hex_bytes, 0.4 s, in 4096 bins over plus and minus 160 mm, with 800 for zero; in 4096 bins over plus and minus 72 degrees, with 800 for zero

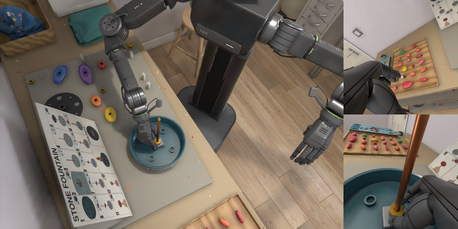R 12 1008 423, 48 87 -5, -11 0 -99, 9, tips 14 24 104, 13 55 105, 6 36 56, -8 33 51, -18 33 46. L 446 744 311, 0 100 0, 56 0 83, 81, tips 13 10 103, 18 -89 104, 3 -90 105, -11 -90 102, -24 -88 86. Base. Camera 1068, 6 88 48, 100 -7 0

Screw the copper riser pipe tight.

8037F97F56027F3B5DFFF8007F480180C7F47FF8018017EC8017FF7F37FB8017F28037FF7FF800800800000800800800800800800800800800800800800800800800800800800
